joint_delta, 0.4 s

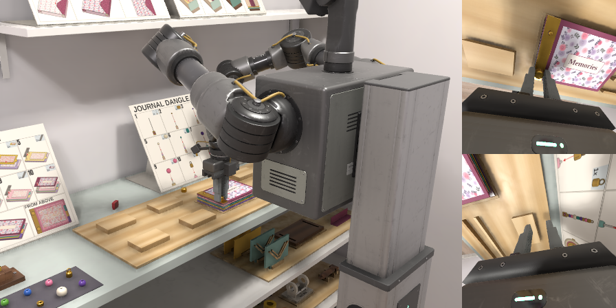R joints 104 19 -124 77 -63 19 -124, 611 -227 903, -1 0 -100, 100 4 -1, 29. L joints 110 -10 -127 104 -47 9 -154, 425 -16 872, 0 0 -100, 6 -100 0, 18. Torso joints 718. Base. Camera -556 945 1466, 66 -68 -32, -71 -70 1

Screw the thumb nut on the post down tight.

R500500500501500500500500 L506497494501509503438510 B500500500
